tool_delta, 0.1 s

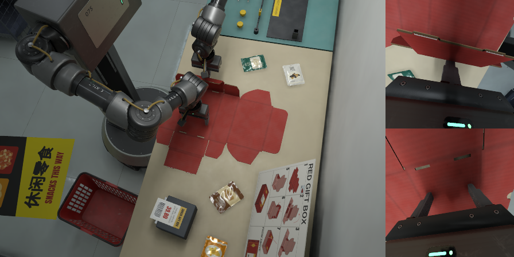R -103 1273 591, 0 100 0, -95 0 30, 85. L -47 1203 762, 0 100 0, -95 0 30, 0. Base. Camera 1288, -8 91 40, 100 9 0

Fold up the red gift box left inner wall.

R500501510500500500501 L475498470500500500501 B500500500
